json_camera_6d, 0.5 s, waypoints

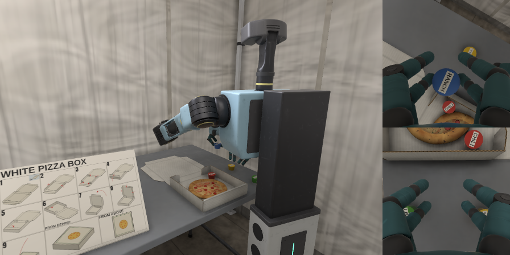R 248 178 1208, -39 92 -6, -58 -19 79, 47, tips 19 -32 131, 19 31 131, -19 31 131, -19 -32 131. L 159 87 1294, 19 77 61, 91 10 -41, 32, tips 18 24 131, 19 -24 131, -19 -24 131, -19 24 131. Base. Camera 548, 1 -97 -23
{"right": {"position": [0.248, 0.178, 1.208], "rotation": [-0.716, -0.345, -0.607, -0.579, -0.193, 0.792], "gripper": 0.047, "thumb": [0.019, -0.032, 0.131], "index": [0.019, 0.031, 0.131], "middle": [-0.019, 0.031, 0.131], "ring": [-0.019, -0.032, 0.131]}, "left": {"position": [0.159, 0.087, 1.294], "rotation": [0.379, -0.633, 0.675, 0.905, 0.102, -0.412], "gripper": 0.032, "thumb": [0.018, 0.024, 0.131], "index": [0.019, -0.024, 0.131], "middle": [-0.019, -0.024, 0.131], "ring": [-0.019, 0.024, 0.131]}, "base": [0.000, 0.000, 0.000]}

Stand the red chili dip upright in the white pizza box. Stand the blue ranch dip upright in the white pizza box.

{"right": {"position": [0.249, 0.178, 1.208], "rotation": [-0.716, -0.344, -0.607, -0.579, -0.193, 0.792], "gripper": 0.047, "thumb": [0.019, -0.032, 0.131], "index": [0.019, 0.031, 0.131], "middle": [-0.019, 0.032, 0.130], "ring": [-0.019, -0.032, 0.131]}, "left": {"position": [0.159, 0.087, 1.294], "rotation": [0.379, -0.633, 0.675, 0.905, 0.102, -0.412], "gripper": 0.032, "thumb": [0.018, 0.024, 0.131], "index": [0.019, -0.024, 0.131], "middle": [-0.019, 0.003, 0.120], "ring": [-0.019, -0.003, 0.121]}, "base": [0.000, -0.007, 0.000]}
